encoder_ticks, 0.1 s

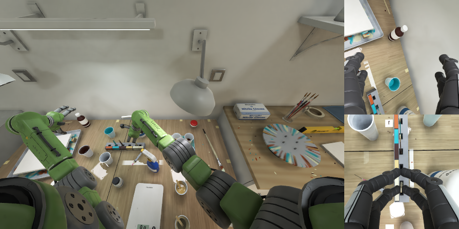R joints -40 35 36 15 45 -83 59, 517 281 134, 0 43 -90, 100 1 0, 0, tips 18 -8 146, 18 5 146, -18 6 147, -18 -9 146. L joints 50 0 70 48 44 -90 148, 536 625 311, 64 30 -71, 77 -29 57, 126, tips 18 74 147, 18 -74 147, -18 -74 147, -18 74 147. Torso joints 739. Base. Head 0 48. Camera 112 3 834, 67 0 -74, 0 -100 0
1590,2450,2455,2222,2556,1099,2720,0,18,-8,146,18,5,146,-18,6,147,-18,-9,146,2617,2045,2843,2594,2554,1019,3734,126,18,74,147,18,-74,147,-18,-74,147,-18,74,147,739,0,0,2048,2047,2594

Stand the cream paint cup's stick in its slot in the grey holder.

1590,2452,2444,2223,2553,1110,2713,1,18,-6,145,18,1,145,-18,1,144,-18,-4,145,2617,2045,2843,2594,2554,1018,3734,126,18,74,147,18,-74,147,-18,-74,147,-18,74,147,739,0,0,2048,2047,2594
